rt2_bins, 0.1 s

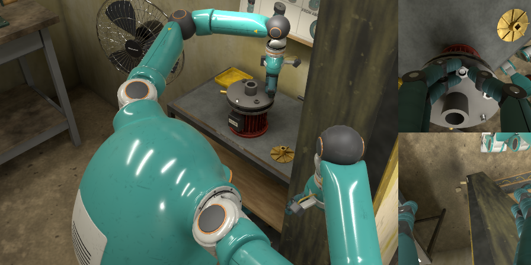R 182 -344 301, 0 0 -100, 0 100 0, 126, tips 0 -75 146, 12 74 147, -12 74 147. L 519 204 178, -1 0 -100, -66 -75 1, 7, tips 0 12 145, 12 -12 146, -12 -11 146. Base. Camera -272 -660 1024, 38 64 -66, 85 -53 -3

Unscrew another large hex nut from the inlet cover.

0 128 128 128 128 128 128 0 128 128 128 128 128 128 128 128 128 128 128 129 128 128 172 255 128 127 127 128 129 127 128 128 128 128 128 128
